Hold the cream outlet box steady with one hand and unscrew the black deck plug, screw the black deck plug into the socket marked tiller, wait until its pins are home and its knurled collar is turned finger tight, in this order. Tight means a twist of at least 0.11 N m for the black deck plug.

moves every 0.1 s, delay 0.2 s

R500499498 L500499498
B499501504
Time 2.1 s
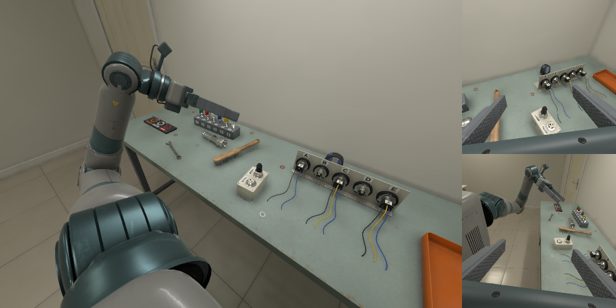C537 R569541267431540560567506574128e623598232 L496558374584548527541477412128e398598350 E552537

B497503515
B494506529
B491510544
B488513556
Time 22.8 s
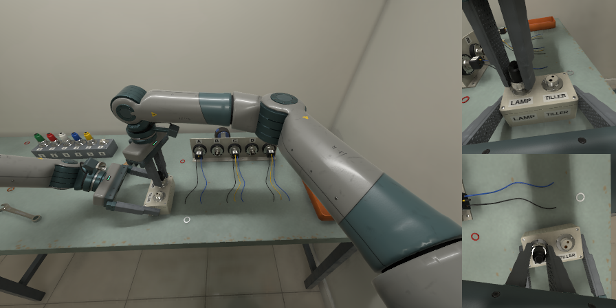C542 R438616349500600500473500404027e523554341 L439626343588547506506500400120e344535288 E495541

R501500499500500500515 Le505497507
R501500499500500500510
R501499499
hold
R501499499500512500500
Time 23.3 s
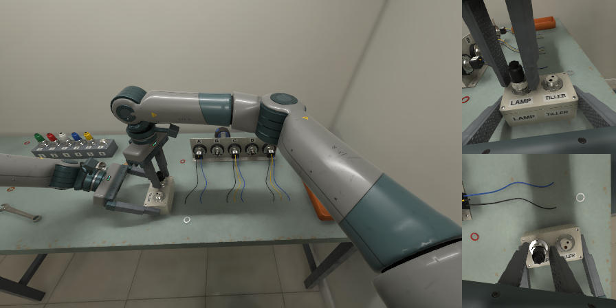C542 R438616349500600500473500404037e523554341 L439626343588547506507500400120e345534289 E495541

R501499499500532500500
R501499500500552500500
R501499500500562500500
R501499500500566500500
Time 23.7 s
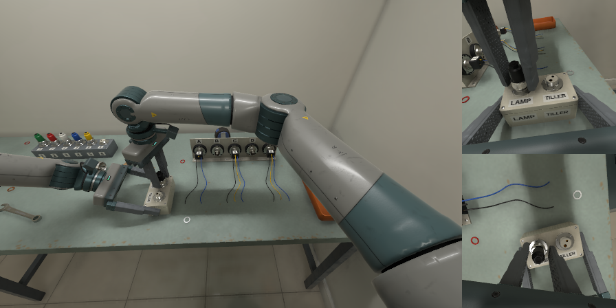C542 R438616349500600500455500411037e523554341 L439626343588547506507500400120e345534289 E495541

R501499499500567500500
R501499499500567500500
R501499499500567500500
R501499499500567500500
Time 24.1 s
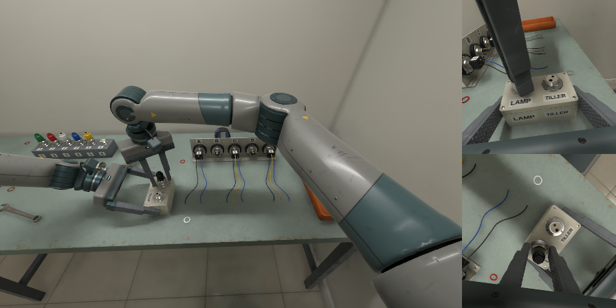C542 R438616349500600500406500466037e523553341 L439626343588547506507500400120e345534289 E495541

R501499500500567501500
R501499500500567501500
R501499500500567501500e500506501
R501499499500567500500
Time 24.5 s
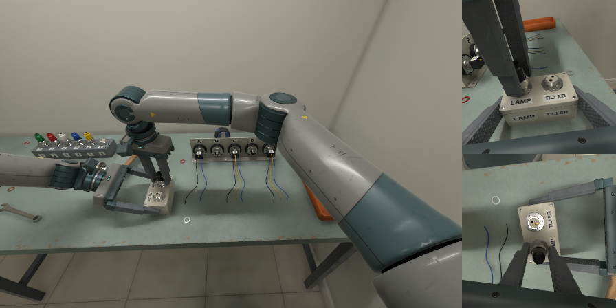C542 R438616349500600500409500542037e523553341 L439626343588547506507500400120e345534289 E495541

R501500499500567500500
R501500499500567500500
R502500499500567500500
R502499499500567500500
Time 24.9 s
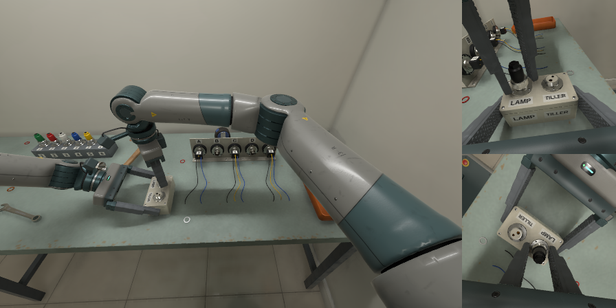C542 R438616349500600500465500594037e523555341 L439626343588547506507500400120e345534289 E495541

R501499500500567500500
R501499500500567500500
R501499499500567500500
R501499499500567500500
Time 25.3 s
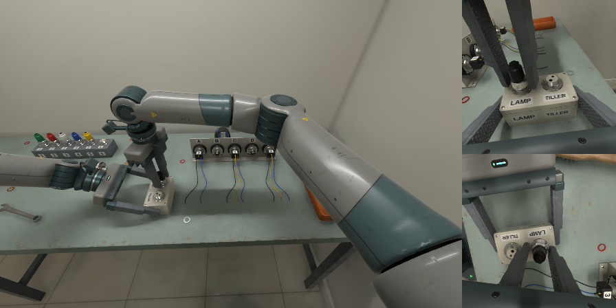C542 R438616349500600500540500592037e523555341 L439626343588547506507500400120e345534289 E495541

R501499499500567500500
R501499500500567500500
R501499500500567500500
R501499500500556500500e499504500
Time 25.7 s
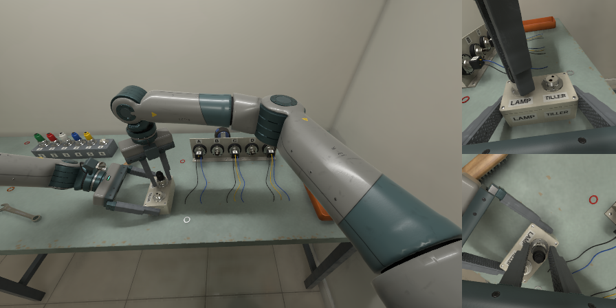C542 R438616349500600500596500528037e523555341 L439626343588547506507500400120e345534289 E495541

R501499499500535500500
hold
hold
hold
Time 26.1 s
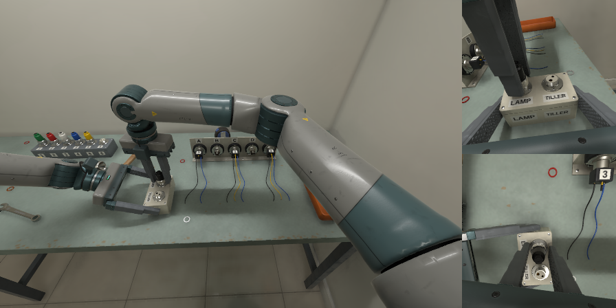C542 R438615349500600500598500480037e523555341 L439625343588547506507500400120e345534288 E495541

hold
R501500499500500500463
hold
hold
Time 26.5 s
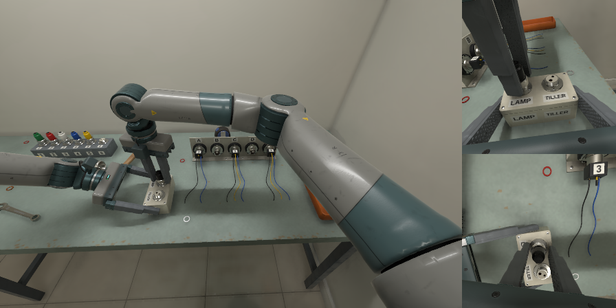C542 R438615349500600500598500478035e523555341 L439625343588547506507500400120e345533288 E495541

hold
R501499500500496500500
R501499500500478500500
R501499500501458500500
R501499500501442500500
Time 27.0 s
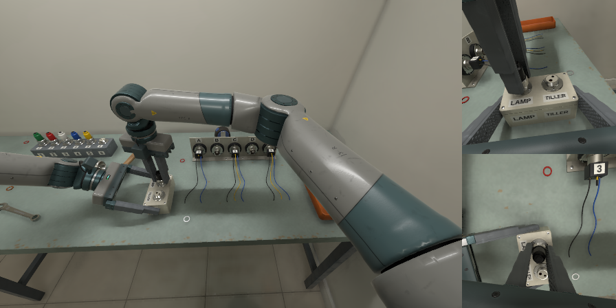C542 R438615349500600500598500481027e523555341 L439625343588547506506500400120e345533289 E495541

R501499500500436500500
R501499500500433500500
R501499499500433500500
R501499499500433501500
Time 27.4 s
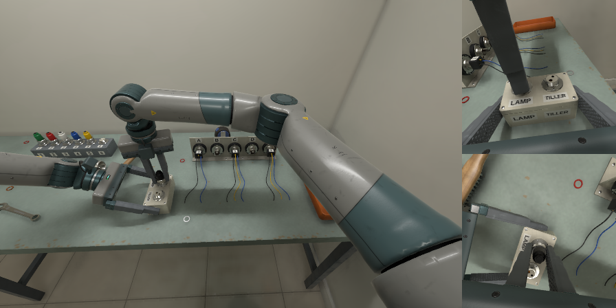C542 R438615349500600500590500543027e523554341 L439625343588547506507500400120e345533288 E495541

R501499499500433501500
R501499499500433501500
R501499499500433500500
R501499499500433500500
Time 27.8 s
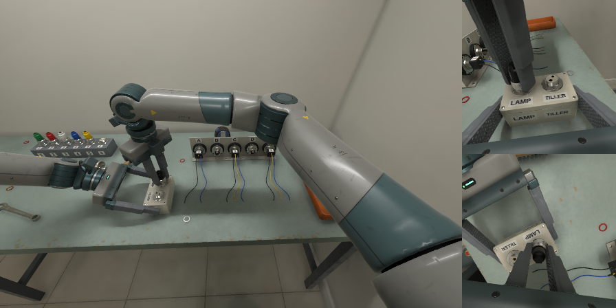C542 R438615349500600500534500594027e523553341 L439625343588547506507500400120e345533288 E495541

R501499499500433500500
R501499499500433500500
R501499499500433500500
R501499499500433500500
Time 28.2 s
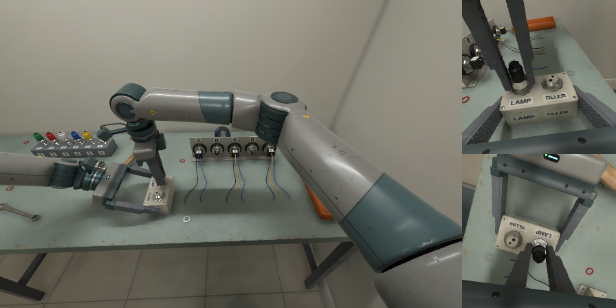C542 R438615349500600500459500591027e523553341 L439625343588547506507500400120e345533288 E495541

R501499499500433500500
R501499499500433500500
R501499499500432500500
R501499498500432500500
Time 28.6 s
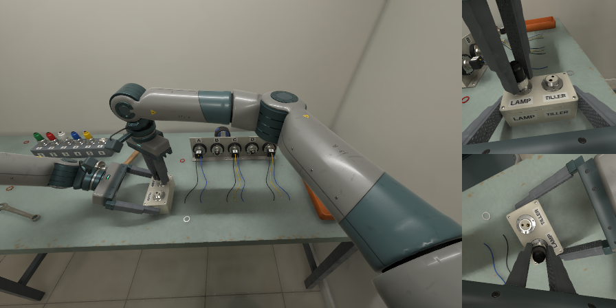C542 R438615350500600500407500536027e523552341 L439625343588547506507500400120e345533288 E495541

R501499498500433500500
R501499498500433500500
R501499499500433500500
R502499499500433500500
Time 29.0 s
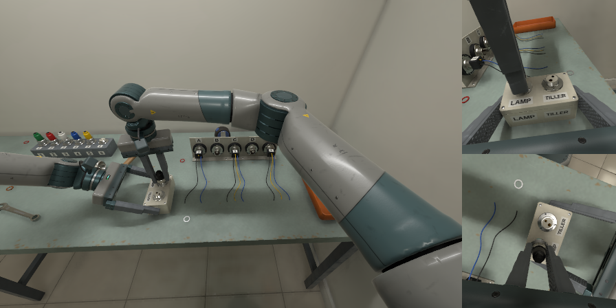C542 R438614349500600500408500460027e523552341 L439625343588547506506500400120e345533288 E495541

R502499499500436500500
R502499499500454500500
hold
hold
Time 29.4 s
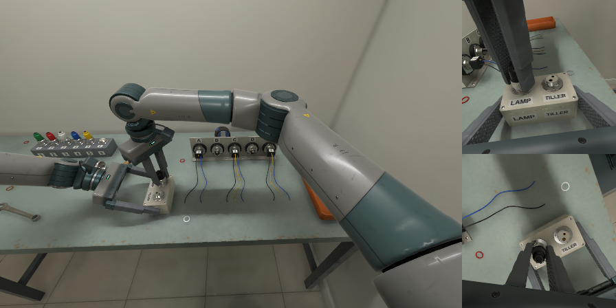C542 R438614349500600500460500408027e523552341 L439625343588547506506500400120e345533288 E495541

hold
hold
hold
R502499499500500500514
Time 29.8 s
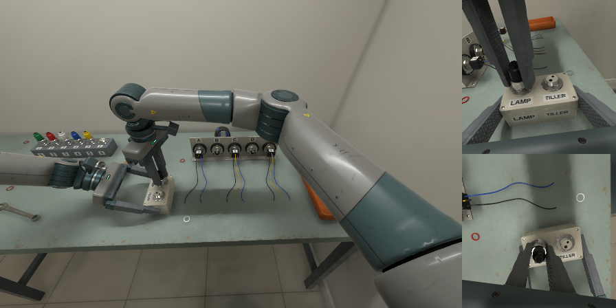C542 R438614349500600500473500404027e523552341 L439625343588547506506500400120e345533288 E495541

R502499499500500500510
hold
hold
R500500499500512500500
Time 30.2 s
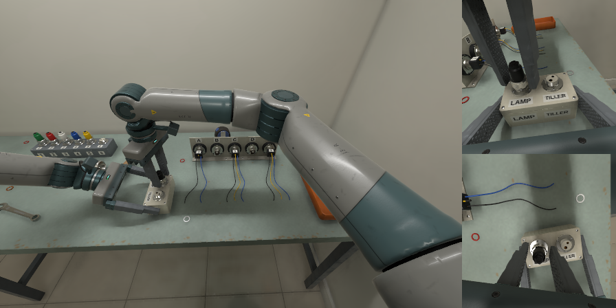C542 R439614349500600500473500404037e523552341 L439625343588547506506500400120e345533288 E495541

R500500499500533500500
R501499499500552500500e498506500
R501499500500562500500
R501499500500566500500
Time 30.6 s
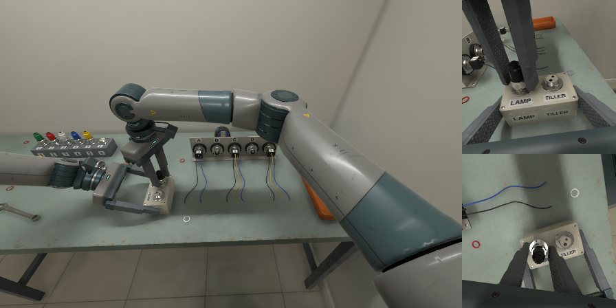C542 R438614349500600500439500421037e523552341 L439625343588547506506500400120e345533289 E495541

R501500500500567500500
R501499499500567500500
R501499499500567500500
R501499499500567500500
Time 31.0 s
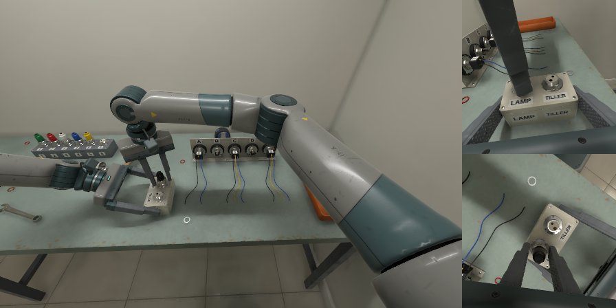C542 R438616349500600500403500476037e523555341 L439626343588547506507500400120e345534289 E495541

R501499500500567500500
R501499500500567501500
R501499500500567501500
R501500499500567501500
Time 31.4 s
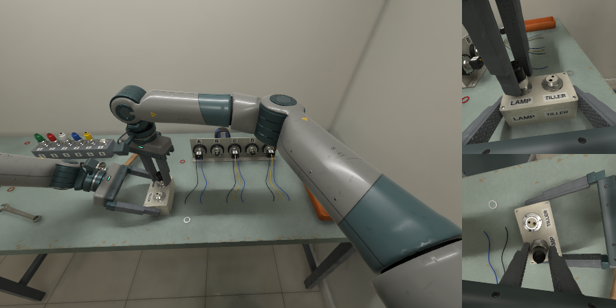C542 R438616349500600500414500551037e523554341 L439626343588547506507500400120e345534289 E495541

R501500499500567500500
R501499499500567500500
R501499499500567500500
R501499500500567500500
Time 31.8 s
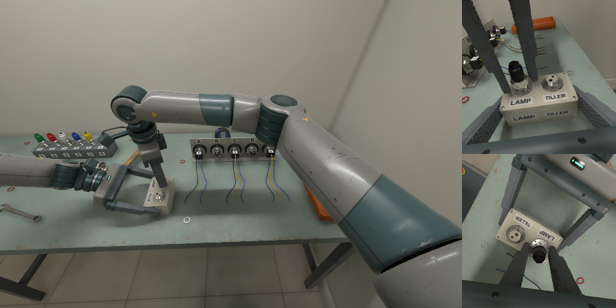C542 R438616349500600500474500597037e523555341 L439626343588547506507500400120e345534289 E495541

R501499500500567500500
R501499500500567500500
R501499499500567500500
R501499499500567500500
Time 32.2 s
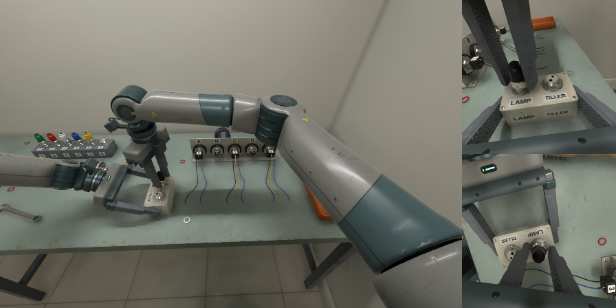C542 R438616350500600500549500587037e523555341 L439626343588547506507500400120e345534289 E495541

R501499499500567500500
R501499499500567500500
R501499500500567500500
R501499500500555500500
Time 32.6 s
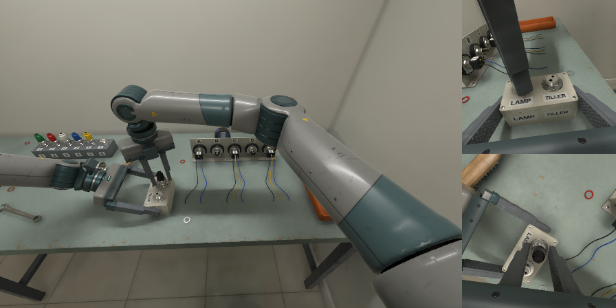C542 R438616349500600500596500528037e523555341 L439626343588547506507500400120e345534289 E495541

R501499500500535500500
hold
hold
hold
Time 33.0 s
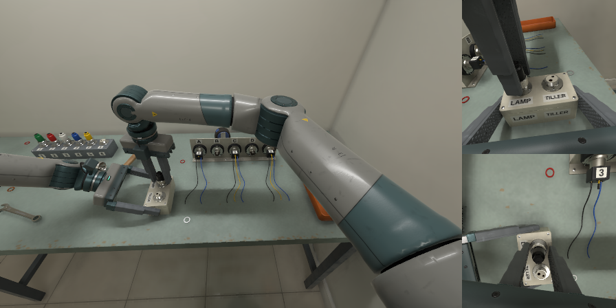C542 R438616350500600500598500479037e523555341 L439626343588547506507500400120e345534289 E495541

hold
R501500499500500500463
hold
hold
hold
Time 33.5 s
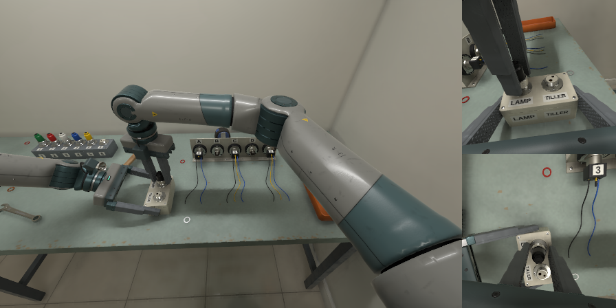C542 R438616350500600500598500478027e523555341 L439626343588547506507500400120e345534289 E495541

R501500499500496500500
R501499499500478500500
R501499499500458500500
R501499499500442500500
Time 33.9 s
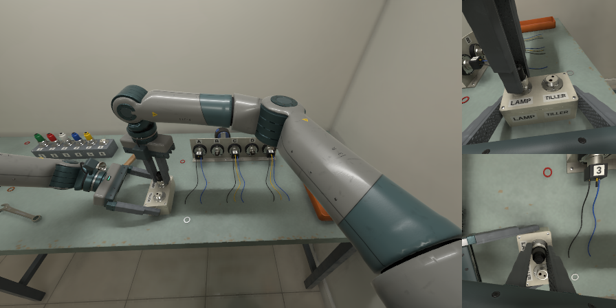C542 R438616350500600500599500484027e523555341 L439626343588547506506500400120e345534289 E495541

R501499499500435500500
R501499499500433500500
R501499499500433500500
R502499499500433500500
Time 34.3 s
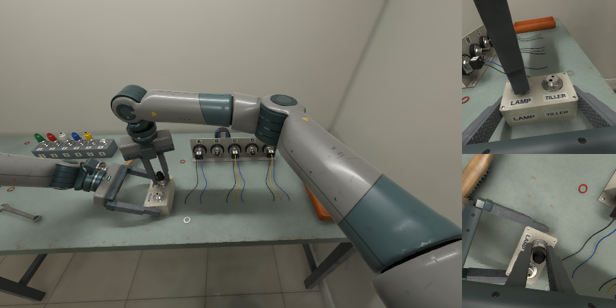C542 R438616350500600500580500560027e523554341 L439626343588547506506500400120e345534289 E495541

R502499499500433501500
R502499499500433501500
R502499499500433500500
R502499500500433500500
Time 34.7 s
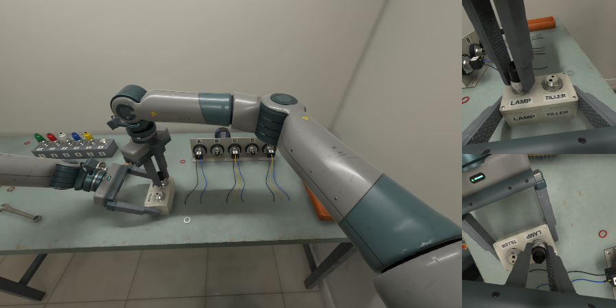C542 R438616349500600500525500597027e523554341 L439626343588547506506500400120e345534289 E495541

R502499500500433500500
R502499500500433500500
R502499500501433500500
R502499500501433500500
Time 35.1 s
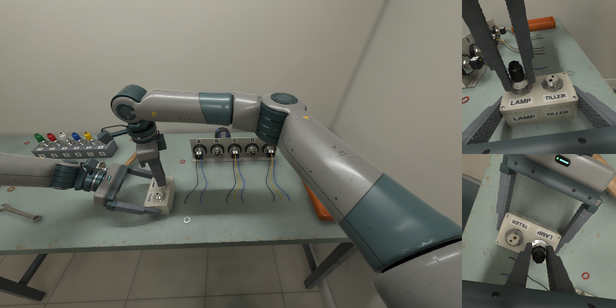C542 R438615349500600500450500587027e523553341 L439626343588547506506500400120e345534289 E495541

R502499500501433500500
R502499500500433500500
R501499500500433500500
R501499500500433500500
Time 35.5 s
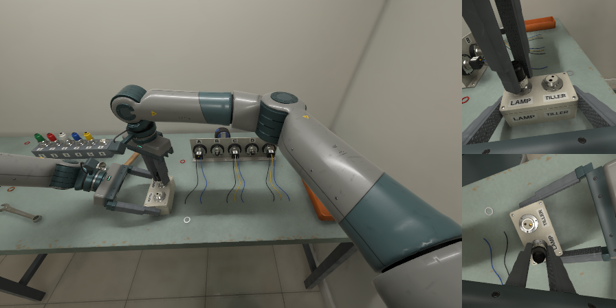C542 R438615349500600500404500527027e523553341 L439626343588547506506500400120e345534289 E495541

R501499500500433500500
R501499500500433501500
R501499500500433501500
R501499500500433501500
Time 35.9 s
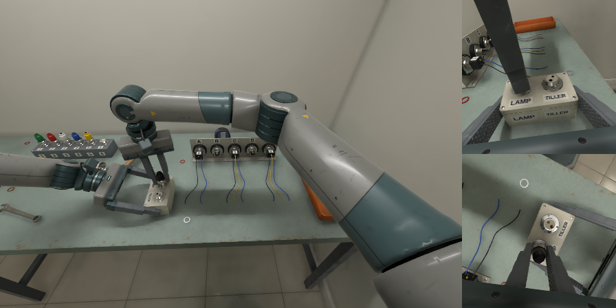C542 R438615349500600500412500452027e523553341 L439626343588547506507500400120e345534289 E495541

R501499500500436501500
R501499500500454500500
R501499500500475500500
hold
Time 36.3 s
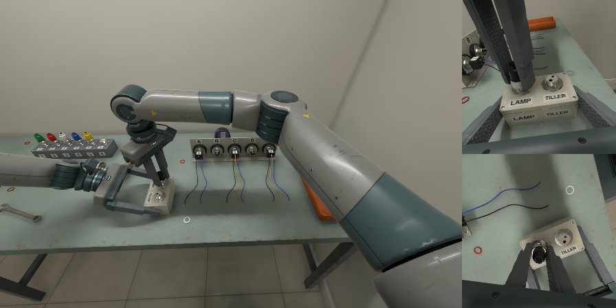C542 R438615349500600500466500406027e523552341 L439626343588547506507500400120e345534289 E495541

hold
hold
hold
R501500499500500500515
R501500499500500500510
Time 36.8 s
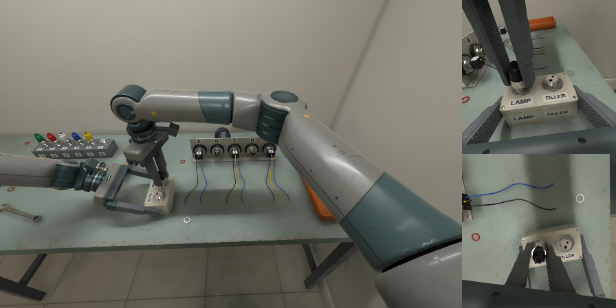C542 R438615350500600500473500404027e523552341 L439626343588547506507500400120e345534289 E495541

hold
hold
R500499499500512500500
R500499499500534500500
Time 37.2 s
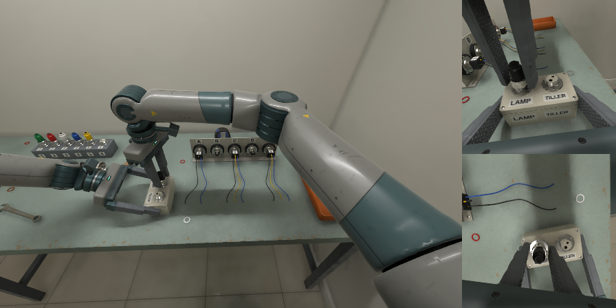C542 R439616349500600500473500404037e523553341 L439626343588547506507500400120e345534289 E495541

R501499500500554500500e499505500
R501499500500566500500
R501499500500570500500
R501499499500571500500
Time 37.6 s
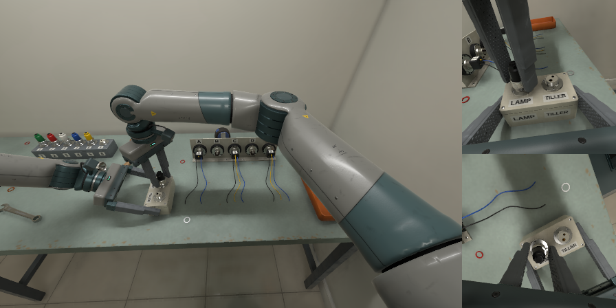C542 R439616350500600500431500428037e523553341 L439626343588547506507500400120e345534289 E495541

R501499499500571500500
R501499499500570500500
R501499499500570500500
R501499499500570500500
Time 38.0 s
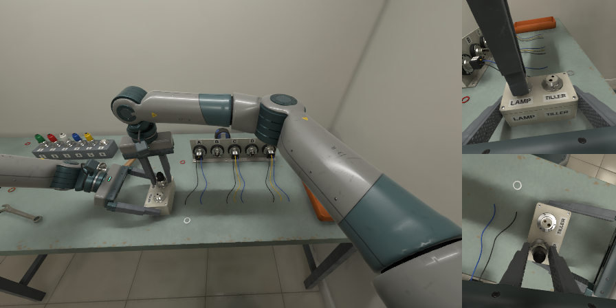C542 R444622345500600500400500508037e528560339 L444633338588547509510500401120e353541281 E495541

R501499499500571500500
R501499500500571500500
R500499500500571500500
R500499500500571500500
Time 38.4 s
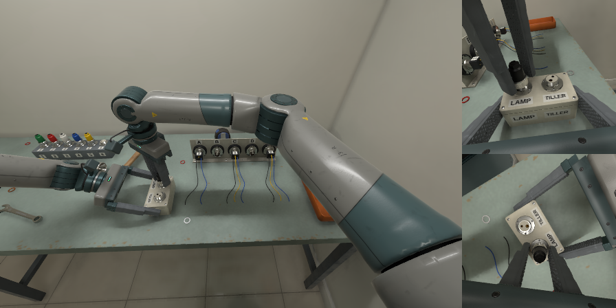C542 R444622345500600499438501578037e528560339 L444633338588547509510500401120e353541281 E495541

R500499499500571500500
R501499499500570500500
R501499499500570500500
R501500499500570500500e499505500
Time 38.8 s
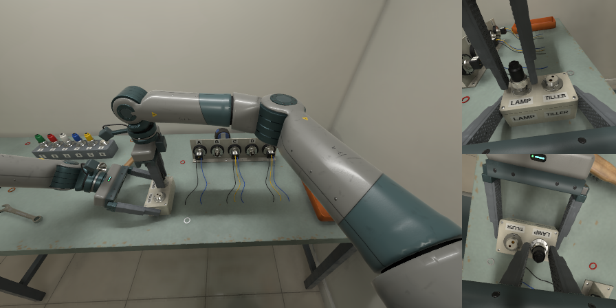C542 R444622345500600499505501600037e528560339 L444633338588547509510500401120e353541281 E495541

R501500499500571500500
R501500499500571500500
R501499500500571500500
R501499499500571499500
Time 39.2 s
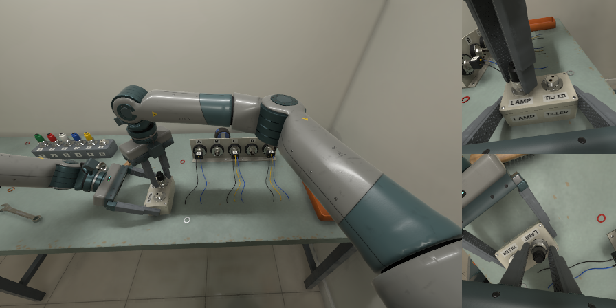C542 R438616349500600499578501562037e523555341 L439626343588547506507500400120e345534289 E495541

R501499499500571499500
R501499499500570500500
R501499500500570500500
R501499500500570500500
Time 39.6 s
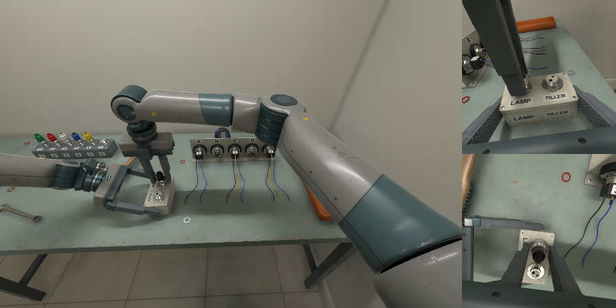C542 R438616349500600500599500485037e523554341 L439626343588547506507500400120e345534289 E495541

R501499499500571500500e496506499
R501499499500571500500
R501499499500559500500
R501499499500537500500
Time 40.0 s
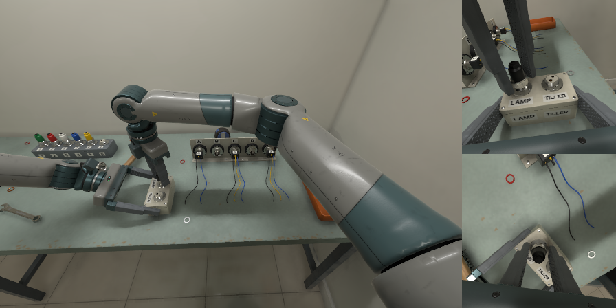C542 R438616349500600500557500418037e523556341 L439626343588547506507500400120e345534289 E495541

hold
hold
hold
hold
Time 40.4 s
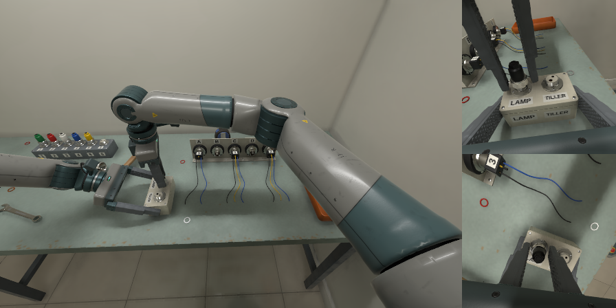C542 R444622345500600500531500405037e529562339 L444632338588547509510500401120e353540281 E495541

R501499500500500500463
hold
hold
hold
R501499499500496500500
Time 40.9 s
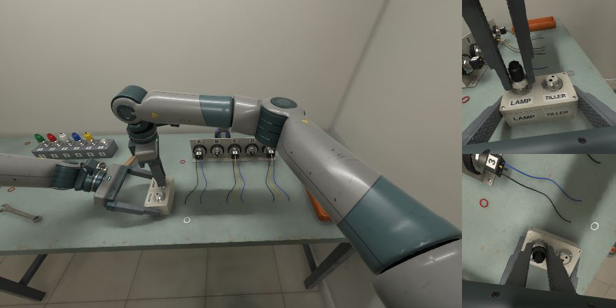C542 R444622345500600500531500405027e528562339 L444632338588547509510500401120e353540281 E495541

R501499499500477500500
R501499499500455500500
R501499499500438500500
R501499499500431500500
